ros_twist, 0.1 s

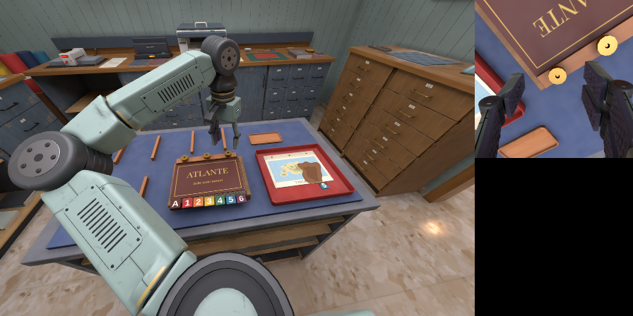R 653 -42 1017, 0 0 -100, 56 83 0, 60. Base. Camera 236 -13 1351, 70 -11 -71, -16 -99 0

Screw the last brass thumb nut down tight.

twist: {linear: {x: -0.144, y: 0.049, z: 0.116}, angular: {x: 0.01, y: -0.02, z: 0.39}}
gripper: {position: 0.060}
cmd_vel: {linear: {x: 0.000, y: 0.000}, angular: {z: 0.00}}
